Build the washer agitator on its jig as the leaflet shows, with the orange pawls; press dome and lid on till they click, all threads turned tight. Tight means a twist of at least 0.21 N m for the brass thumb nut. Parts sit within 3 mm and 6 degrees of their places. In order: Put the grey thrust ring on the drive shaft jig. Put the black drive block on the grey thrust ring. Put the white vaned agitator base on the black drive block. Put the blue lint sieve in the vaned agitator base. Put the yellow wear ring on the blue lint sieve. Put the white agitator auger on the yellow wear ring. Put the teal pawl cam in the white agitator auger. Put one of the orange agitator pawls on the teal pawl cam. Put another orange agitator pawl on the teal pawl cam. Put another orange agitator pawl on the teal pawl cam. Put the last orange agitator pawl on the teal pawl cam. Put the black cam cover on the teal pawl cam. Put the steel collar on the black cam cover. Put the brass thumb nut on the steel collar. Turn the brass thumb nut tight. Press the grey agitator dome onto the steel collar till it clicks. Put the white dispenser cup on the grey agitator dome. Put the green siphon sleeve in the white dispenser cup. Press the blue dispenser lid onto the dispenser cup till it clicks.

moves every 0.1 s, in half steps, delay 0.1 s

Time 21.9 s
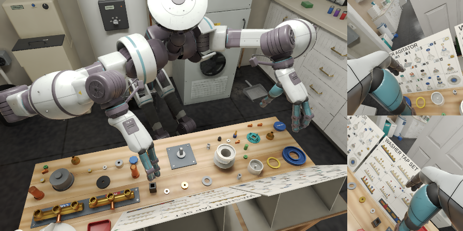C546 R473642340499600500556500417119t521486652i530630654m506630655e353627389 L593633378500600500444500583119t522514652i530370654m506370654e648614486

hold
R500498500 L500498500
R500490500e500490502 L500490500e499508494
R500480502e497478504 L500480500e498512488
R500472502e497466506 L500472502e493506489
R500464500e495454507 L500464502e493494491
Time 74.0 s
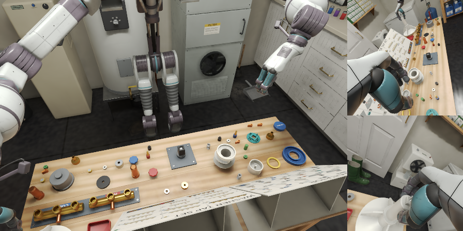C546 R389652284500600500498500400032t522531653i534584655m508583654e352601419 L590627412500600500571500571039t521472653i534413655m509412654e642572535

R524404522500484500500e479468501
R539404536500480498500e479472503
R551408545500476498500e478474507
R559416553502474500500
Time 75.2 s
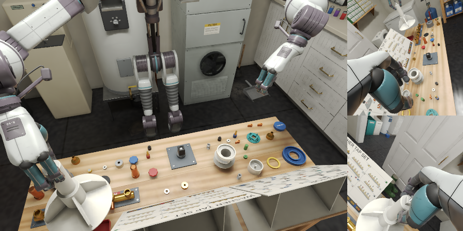C546 R427612317500600499554499416032t522531653i533584655m508583654e343592422 L590627412500600500571500571039t521472653i534413655m509412654e642572535

R585484576502464499500e513508491
R585488576502464499500e517510490
R585488574502462499500e522508487
R587494576502462499500e527512484
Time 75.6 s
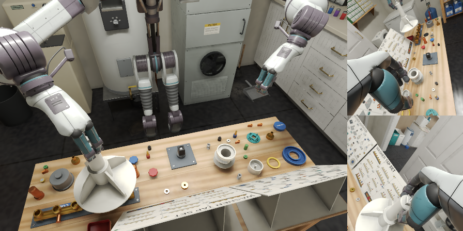C546 R445609332500600499574499433032t522531653i533584655m508583654e346593419 L590627412500600500571500571039t521472653i534413655m509412654e642572535

R587502576502464499500t502534489i498482495m500484494e529516482
R589504577502464500500e534516479
R587504574502464500500
R587508574502466499500
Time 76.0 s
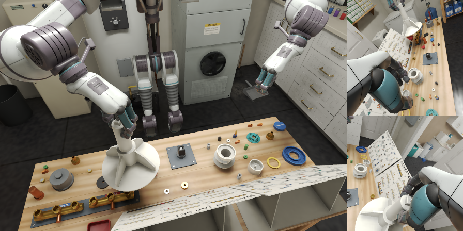C546 R463610348500600499589500455032t522531653i534584655m509583655e353597415 L590627412500600500571500571039t521472653i534413655m509412654e642572535

R585512576500468498500
R583516575500468498500
R583520573502470500500
R582526571502472500500
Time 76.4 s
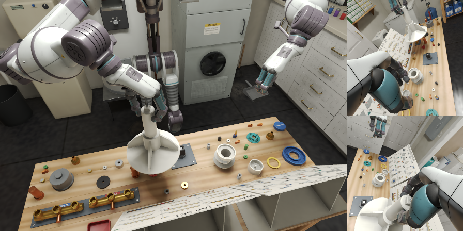C546 R481614364500600500598500478032t522531653i534584655m509583655e363602411 L590627412500600500571500571039t521472653i534413655m509412654e642572535

R580532570500474498500
R576542568500476498500
R570554562500478500500
R558560551500482500500
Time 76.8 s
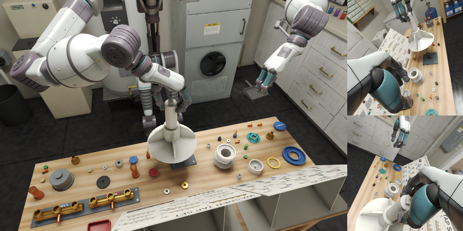C546 R499623378500600500600500497032t522531653i534584655m509583655e374609409 L590627412500600500571500571039t521472653i534413655m509412654e642572535

R537562534500488498500
R517558514500492498500
R505548505
R500534502
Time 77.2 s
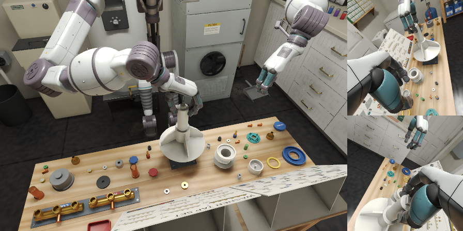C546 R506636384500600500600500505032t522531653i534584655m509583655e378616411 L590627412500600500571500571039t521472653i534413655m509412654e642572535

R498516500
R500502500
hold
hold
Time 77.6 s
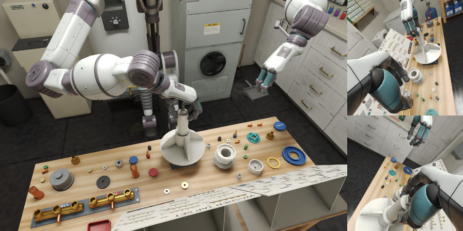C546 R506640384501600500600499505032t522531653i534584655m509583655e377617412 L590627412500600500571500571039t521472653i534413655m509412654e642572535

R498498501
R496502499
R496504499502500500500e494496499
R496506499
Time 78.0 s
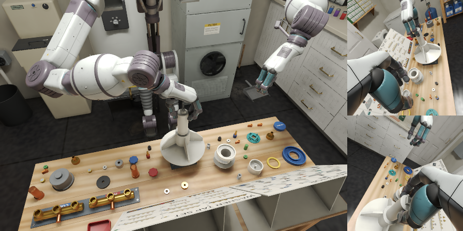C546 R505641384500600500600500505032t522531653i534584655m509583655e377617412 L590627412500600500571500571039t521472653i534413655m509412654e642572535

R496506499
R498506501500502500500
R498506501
R498508500
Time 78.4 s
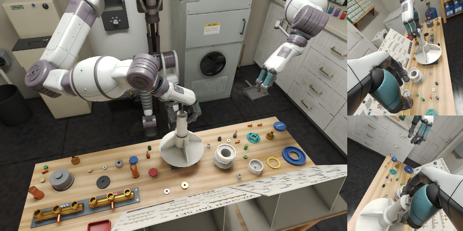C546 R505643384500600501600500504032t522531653i534584655m509583655e376618413 L590627412500600500571500571039t521472653i534413655m509412654e642572535

R500508500
R500506500
R500506500
R500508500
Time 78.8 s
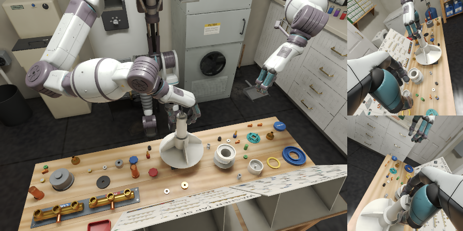C546 R504645384500600501600500504032t522531653i534584655m509583655e375618414 L590627412500600500571500571039t521472653i534413655m509412654e642572535

R500508502
R500506502
R500506500
R500508500
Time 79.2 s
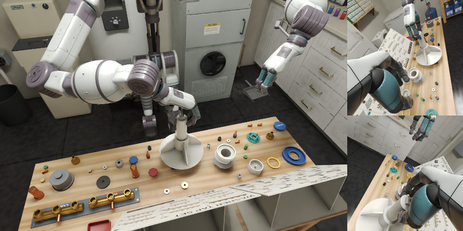C546 R504647384500600501600500504032t522531653i534584655m509583655e375619414 L590627412500600500571500571039t521472653i534413655m509412654e642572535

R500508500
R500508500
R500508500
R500508502
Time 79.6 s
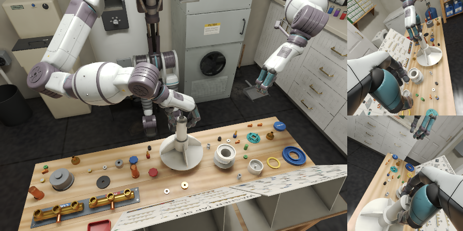C546 R504650384500600501600500504032t522531653i534584655m509583655e375620415 L590627412500600500571500571039t521472653i534413655m509412654e642572535

R500508500
R500506500
R500506500
R500508500
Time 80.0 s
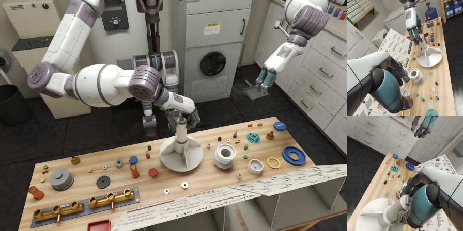C546 R504653384500600501600500504032t522531653i534584655m509583655e375621416 L590627412500600500571500571039t521472653i534413655m509412654e642572535

R500508502t504534488
R500508502
R500506502
hold
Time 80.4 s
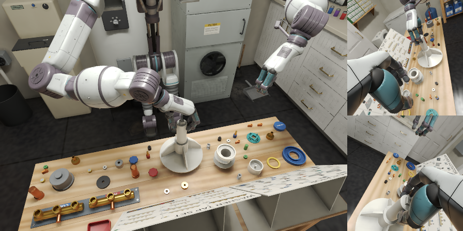C546 R504655384500600501600500504032t522531653i534584655m509583655e375622417 L590627412500600500571500571039t521472653i534413655m509412654e642572535

R500496500
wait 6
Lt500502500i500496501m500502499
Lt500512502i498484503m499515490
Lt500528502i496474502m498530468
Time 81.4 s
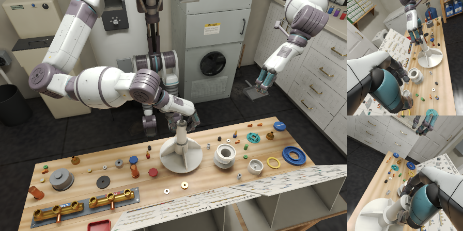C546 R504655384500600501600500504032t522531653i534584655m509583655e375622417 L590627412500600500571500571039t521472653i534412655m509413654e642572535

Lt500535499i491466498m499529452
Lt500530497i493473496m500516457
Li492484495m501505474
Lt500508498m501502489
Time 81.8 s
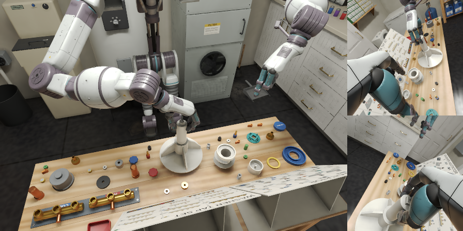C546 R504655384500600501600500504032t522531653i534584655m509583655e375622417 L590627412500600500571500571075t521506654i526376655m508445607e642572535

Li497497499m501501493
Lm500500495
hold
R500500502t503530491i497483495m499485494
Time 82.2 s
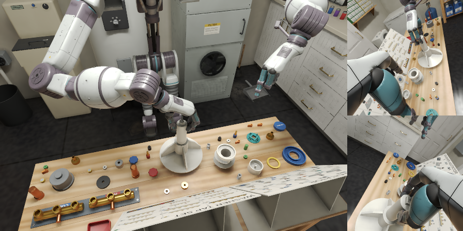C546 R504655384500600501600500504032t522531653i534584655m509583655e375622417 L590627412500600500571500571085t521514652i522372653m509446594e642572535

Rt501514497i499492498m500493498
R500500500t500499500i501500500m501500500
Ri500501500m500501500
Rm500501500
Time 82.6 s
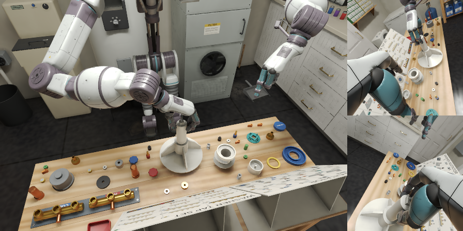C546 R504655384500600501600500504035t522529653i535585655m509584655e375622417 L590627412500600500571500571085t521514652i522370653m508446593e642572535

Rt500501500i499501500m500501500
Rt500499500i500502500m500502500
Rt500496500i500506500m500506500
Rt500493499i500509499m500510499
Rt499495500i500505500m500507500
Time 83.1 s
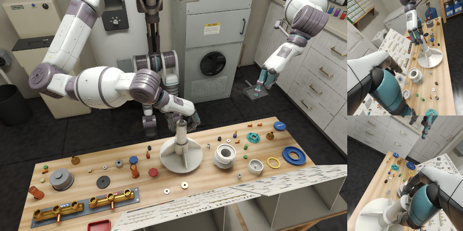C546 R504655384500600501600500504040t522527653i534588655m509587655e375622417 L590627412500600500571500571085t521514652i522370653m508446593e642572535

Rt499498500i500502500m500503500
hold
Ri500499500m500499500 Lt500496501i500505501
R500486500t500501500 L507502496500496500500t500497501i500503501
R500470500 L519504490501492502500
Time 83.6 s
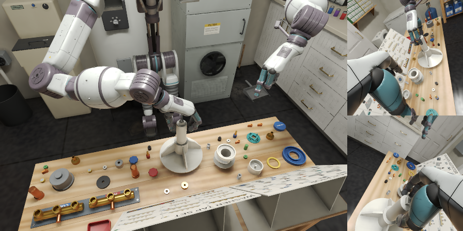C546 R504655384500600501600500504050t521523653i534593655m509593655e375622416 L590627412500600500570500571082t521512652i522373653m508446593e642572535

R500454500 L531516483505484505500i500499500
R500446500 L539534476506476508500
R500440498 L541546473506470508500
R500440498 L541546475504466507500
